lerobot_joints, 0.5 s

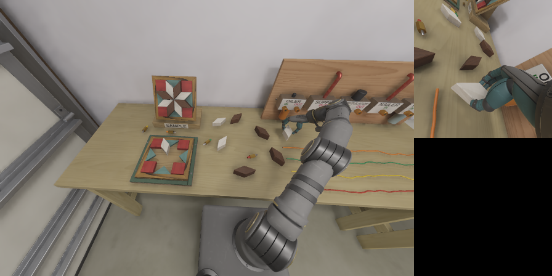R joints 40 54 4 47 35 80 -95, 545 -245 927, 0 0 -100, 63 77 0, 35, tips 13 15 104, 18 62 105, 3 63 105. Torso joints 491. Base. Camera 17 161 1459, 65 3 -76, 5 -100 0
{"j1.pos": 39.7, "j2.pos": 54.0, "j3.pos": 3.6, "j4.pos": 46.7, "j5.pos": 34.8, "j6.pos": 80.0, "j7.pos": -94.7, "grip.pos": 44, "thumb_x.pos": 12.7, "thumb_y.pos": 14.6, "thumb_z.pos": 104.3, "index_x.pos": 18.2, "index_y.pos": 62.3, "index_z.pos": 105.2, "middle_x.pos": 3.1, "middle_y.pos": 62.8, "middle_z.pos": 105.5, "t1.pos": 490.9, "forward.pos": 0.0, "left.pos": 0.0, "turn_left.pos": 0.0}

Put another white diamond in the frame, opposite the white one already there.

{"j1.pos": 32.0, "j2.pos": 28.3, "j3.pos": 4.7, "j4.pos": 83.8, "j5.pos": 37.3, "j6.pos": 70.7, "j7.pos": -100.7, "grip.pos": 25, "thumb_x.pos": 13.6, "thumb_y.pos": 28.5, "thumb_z.pos": 101.6, "index_x.pos": 17.8, "index_y.pos": 53.8, "index_z.pos": 103.6, "middle_x.pos": 3.3, "middle_y.pos": 57.0, "middle_z.pos": 104.2, "t1.pos": 491.0, "forward.pos": 0.1, "left.pos": -0.2, "turn_left.pos": 0.0}
